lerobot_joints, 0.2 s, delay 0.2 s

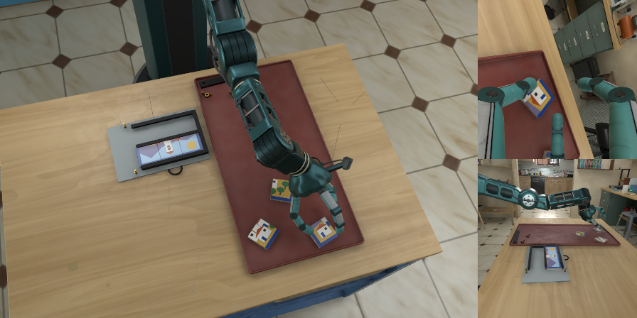R joints 18 67 35 41 -83 29, 811 -135 66, 82 -4 -58, 25 -88 41, 70, tips 0 -44 153, 37 22 153, -38 22 153. Torso joints 450. Base. Camera 907 -517 1028, -32 29 -90, 58 81 5
{"j1.pos": 18.5, "j2.pos": 66.6, "j3.pos": 34.9, "j4.pos": 41.1, "j5.pos": -82.6, "j6.pos": 28.6, "grip.pos": 47, "thumb_x.pos": 0.0, "thumb_y.pos": -43.8, "thumb_z.pos": 152.9, "index_x.pos": 37.3, "index_y.pos": 21.6, "index_z.pos": 152.6, "middle_x.pos": -37.5, "middle_y.pos": 21.7, "middle_z.pos": 152.5, "t1.pos": 450.1, "forward.pos": 0.0, "left.pos": 0.0, "turn_left.pos": 0.0}

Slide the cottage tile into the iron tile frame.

{"j1.pos": 18.7, "j2.pos": 66.3, "j3.pos": 31.3, "j4.pos": 41.8, "j5.pos": -79.3, "j6.pos": 26.2, "grip.pos": 47, "thumb_x.pos": 0.0, "thumb_y.pos": -43.5, "thumb_z.pos": 152.9, "index_x.pos": 37.8, "index_y.pos": 21.4, "index_z.pos": 152.6, "middle_x.pos": -37.8, "middle_y.pos": 21.2, "middle_z.pos": 152.6, "t1.pos": 450.0, "forward.pos": 0.0, "left.pos": 0.0, "turn_left.pos": 0.0}
